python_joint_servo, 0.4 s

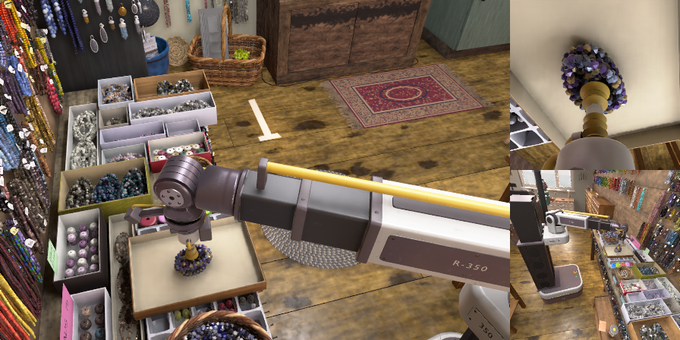R joints 37 93 81 66 0 -93 158, 549 -379 74, 0 0 -100, -27 -96 0, 0. Torso joints 589. Camera 643 106 749, -30 -66 -69, -91 42 0
arm.servo_j([0.651, 1.617, 0.081, 0.066, 0.002, -1.618, 2.760])
arm.gripper.move(0.000)
torso.move(0.589)

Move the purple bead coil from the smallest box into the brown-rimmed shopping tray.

arm.gripper.move(0.040)
